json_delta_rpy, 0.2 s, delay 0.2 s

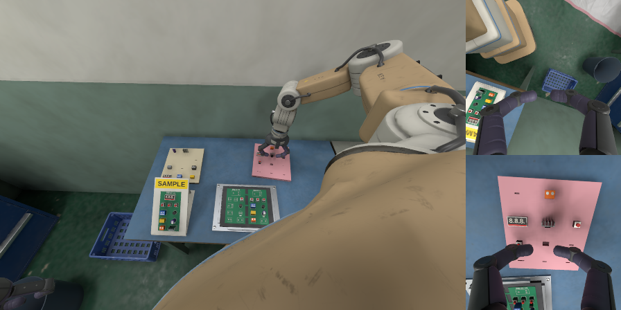R 306 -475 54, -1 1 -100, -74 -67 0, 30, tips 0 -23 130, 0 23 131. L 320 287 200, 0 0 -100, 31 95 0, 19, tips 0 18 130, 0 -17 130. Base. Head -40 53. Camera 73 -49 660, 46 -39 -80, -64 -77 0

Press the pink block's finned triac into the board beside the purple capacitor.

{"right": {"position": {"x": 2.1, "y": -4.1, "z": -1.5}, "grip": 0.24}}
